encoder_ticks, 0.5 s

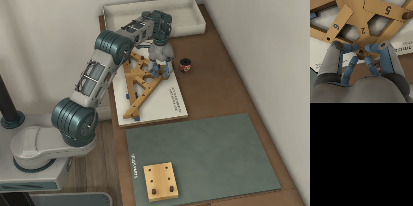R joints -5 -50 50 59 0 71 17, 519 429 56, 1 0 -100, 79 61 1, 36, tips 0 -27 157, 27 0 157, 0 27 157, -27 0 157. Torso joints 584. Base. Camera 472 -750 1115, 1 68 -73, 100 -3 -2
1990,1483,2617,2719,2052,2852,2237,36,0,-27,157,27,0,157,0,27,157,-27,0,157,584,0,0,2048

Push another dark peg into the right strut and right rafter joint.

2075,1387,2543,2782,2079,2815,2222,28,0,-23,157,21,0,157,0,23,157,-21,0,157,582,0,0,2048
